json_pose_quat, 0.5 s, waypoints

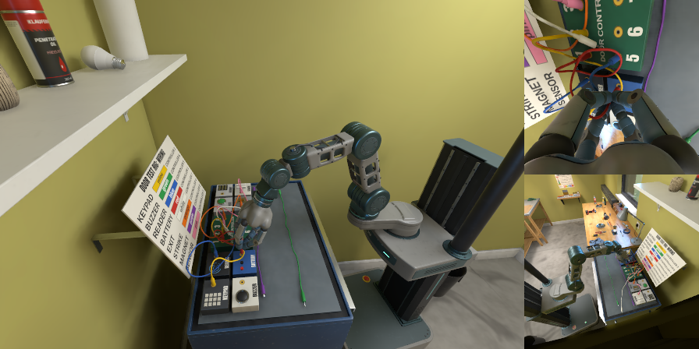R 717 34 1059, 43 10 -90, -55 82 -17, 0, tips 0 -10 159, 11 0 160, 0 9 158, -12 0 160. Base. Camera 771 561 1676, -19 -81 -55, -97 23 -1
{"arm": {"position": [0.717, 0.034, 1.059], "rotation": [0.227, -0.301, 0.926, -0.018], "gripper": 0.000, "thumb": [0.000, -0.010, 0.159], "index": [0.011, 0.000, 0.160], "middle": [0.000, 0.009, 0.158], "ring": [-0.012, 0.000, 0.160]}, "base": [0.000, 0.000, 0.000]}

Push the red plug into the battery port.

{"arm": {"position": [0.717, 0.034, 1.053], "thumb": [0.000, -0.001, 0.155], "index": [-0.002, 0.000, 0.153], "middle": [0.000, 0.000, 0.153], "ring": [0.003, 0.000, 0.152]}}
